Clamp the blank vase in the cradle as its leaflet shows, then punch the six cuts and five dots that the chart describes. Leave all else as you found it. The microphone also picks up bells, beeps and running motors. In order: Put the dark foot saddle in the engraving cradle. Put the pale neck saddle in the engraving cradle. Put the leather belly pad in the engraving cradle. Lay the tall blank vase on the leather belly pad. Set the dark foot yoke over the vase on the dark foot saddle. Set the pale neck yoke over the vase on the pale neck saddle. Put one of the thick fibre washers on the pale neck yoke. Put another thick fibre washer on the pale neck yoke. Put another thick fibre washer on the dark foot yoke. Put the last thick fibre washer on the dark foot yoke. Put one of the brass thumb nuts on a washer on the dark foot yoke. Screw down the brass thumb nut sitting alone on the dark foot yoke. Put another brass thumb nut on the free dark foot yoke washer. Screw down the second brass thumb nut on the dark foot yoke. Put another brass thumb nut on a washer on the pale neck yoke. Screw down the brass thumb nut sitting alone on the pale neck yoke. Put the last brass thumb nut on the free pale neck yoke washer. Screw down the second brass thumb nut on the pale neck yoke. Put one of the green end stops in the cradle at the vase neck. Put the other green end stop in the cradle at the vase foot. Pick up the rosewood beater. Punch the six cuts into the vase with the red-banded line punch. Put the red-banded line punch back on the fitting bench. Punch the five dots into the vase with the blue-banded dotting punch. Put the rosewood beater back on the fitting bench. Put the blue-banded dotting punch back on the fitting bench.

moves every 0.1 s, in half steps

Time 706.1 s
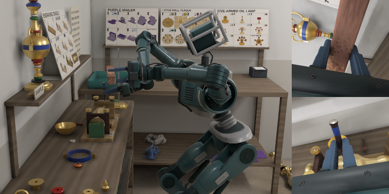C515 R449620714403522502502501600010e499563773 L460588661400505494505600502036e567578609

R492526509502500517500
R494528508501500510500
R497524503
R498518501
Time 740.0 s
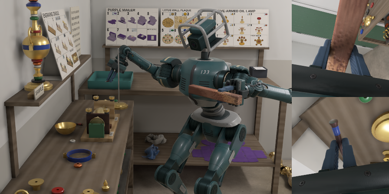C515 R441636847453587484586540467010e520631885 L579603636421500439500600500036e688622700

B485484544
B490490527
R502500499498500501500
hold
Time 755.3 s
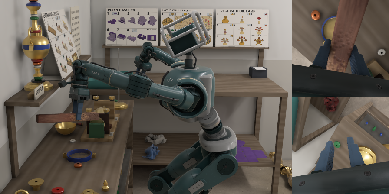C515 R489629848474590534563543435027e566617848 L428631640490597479448513585036e493587607

L483512514517468514500e502504496
L482512516516468515500
L482512516514468517500
L482514516514468517500
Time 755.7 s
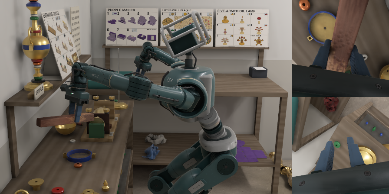C515 R489630848474590534563543435027e566617848 L424634643484598487429497570036e493588606

L481516514516468518500
L482514516514470517500
L482514516514468517500
L481512514514468517500
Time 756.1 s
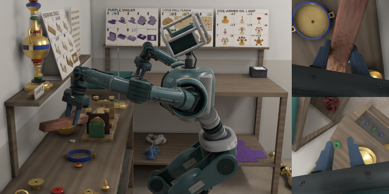C515 R489630848474590534563543435027e566617848 L420637646475597493416482551036e493591605

L481514514516468518500
L477518517513468518500e499506498
L471528522513468518500e491502508
L458544531509468519500
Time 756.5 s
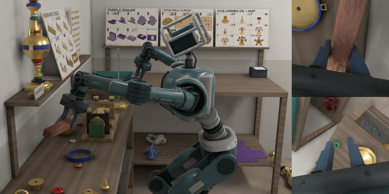C515 R489629848474590534563543435027e566617848 L414642650464593495410467527036e493592604

L449560536506470519500
R500500500 L442574534503474510500
L443580526500482497500
L451576513499490480500
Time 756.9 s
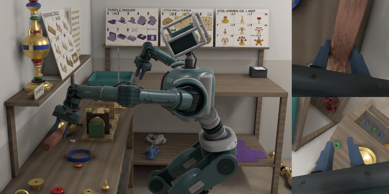C515 R489629848474590534563543435027e566617848 L403658656463592491407464511036e484598613

L461560504498496470500
L476536500498500464500
L487516500497500463500
L496504501498500467500
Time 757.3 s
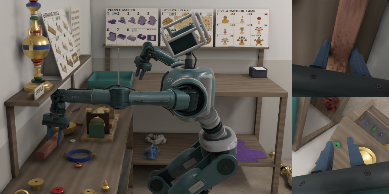C515 R489629848474590534563543435027e566617848 L398665656488599490401489511036e474604629

L501504502498500473500
L502512499498500483500
L500518500
L500514500
